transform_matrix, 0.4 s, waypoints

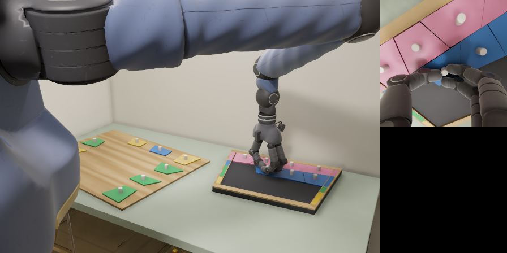R 682 -632 23, -2 -4 -100, -79 -61 4, 2, tips 0 -14 158, 15 15 160, -15 6 158. Base. Camera -517 -470 600, 94 8 -33, 8 -100 0
matrix: 0.611 -0.792 -0.018 0.682 -0.792 -0.610 -0.041 -0.632 0.022 0.040 -0.999 0.023; gripper: 0.002; thumb: 0.000 -0.014 0.158; index: 0.015 0.015 0.160; middle: -0.015 0.006 0.158
base: 0.000 0.000 0.000

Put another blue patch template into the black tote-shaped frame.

matrix: 0.610 -0.792 -0.018 0.682 -0.792 -0.609 -0.042 -0.633 0.022 0.040 -0.999 0.022; gripper: 0.008; thumb: 0.000 -0.018 0.158; index: 0.015 0.019 0.161; middle: -0.015 0.010 0.158
